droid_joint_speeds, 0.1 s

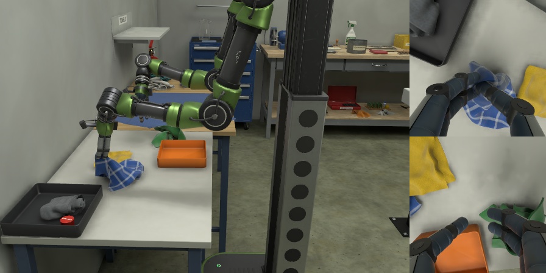R joints 18 8 95 42 -108 89, 501 -283 147, 1 0 -100, -9 -100 -1, 26, tips 0 -22 145, 12 21 147, -12 21 147. L joints -10 10 87 35 -69 110, 593 79 127, 20 0 -98, 32 -95 7, 0, tips 0 6 146, 12 -5 148, -12 -4 147. Torso joints 754. Base. Camera 221 1305 686, 0 -93 -37, -100 -1 1

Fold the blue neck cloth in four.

[0.00, 0.00, 0.00, 0.00, 0.00, 0.00, 0.79, 0.000, 0.000, 0.000, 0.000, 0.000, 0.000, 0.000, 0.000, 0.000, 0.02, 0.03, -0.09, 0.02, 0.04, -0.06, 1.00, 0.000, 0.000, 0.000, 0.000, 0.000, 0.000, 0.000, 0.000, 0.000, 0.000, 0.000, 0.000, 0.00]
